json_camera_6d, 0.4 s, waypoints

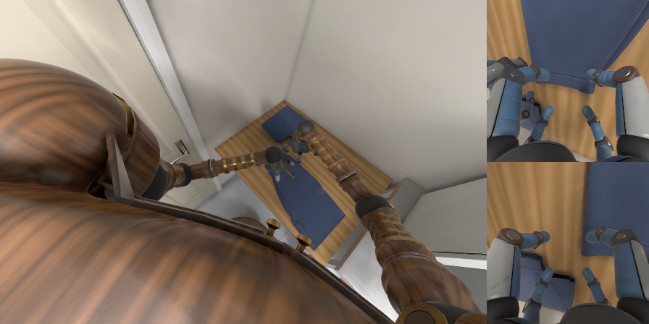R 341 -72 1027, 17 30 94, -98 -1 18, 100, tips 0 -60 179, 60 0 178, 0 60 179, -60 0 179. L 211 25 972, 28 19 94, -4 98 -19, 100, tips 0 60 179, 60 0 179, 0 -60 179, -60 0 179. Base. Camera 971, 0 -44 -90
{"right": {"position": [0.341, -0.072, 1.027], "rotation": [-0.064, 0.954, -0.293, -0.983, -0.009, 0.185], "gripper": 0.100, "thumb": [0.000, -0.060, 0.179], "index": [0.060, 0.000, 0.178], "middle": [0.000, 0.060, 0.179], "ring": [-0.060, 0.000, 0.179]}, "left": {"position": [0.211, 0.025, 0.972], "rotation": [0.958, -0.019, -0.287, -0.038, 0.981, -0.190], "gripper": 0.100, "thumb": [0.000, 0.060, 0.179], "index": [0.060, 0.000, 0.179], "middle": [0.000, -0.060, 0.179], "ring": [-0.060, 0.000, 0.179]}, "base": [0.000, 0.000, 0.000]}

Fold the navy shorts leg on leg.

{"right": {"position": [0.343, -0.050, 1.071], "rotation": [-0.062, 0.949, -0.309, -0.980, 0.000, 0.198], "gripper": 0.100, "thumb": [0.000, -0.061, 0.180], "index": [0.060, 0.000, 0.178], "middle": [0.000, 0.060, 0.179], "ring": [-0.059, 0.000, 0.179]}, "left": {"position": [0.217, 0.044, 1.019], "rotation": [0.956, -0.030, -0.290, -0.035, 0.975, -0.219], "gripper": 0.100, "thumb": [0.000, 0.060, 0.179], "index": [0.060, 0.000, 0.179], "middle": [0.000, -0.060, 0.179], "ring": [-0.060, 0.000, 0.179]}, "base": [0.000, 0.000, 0.000]}
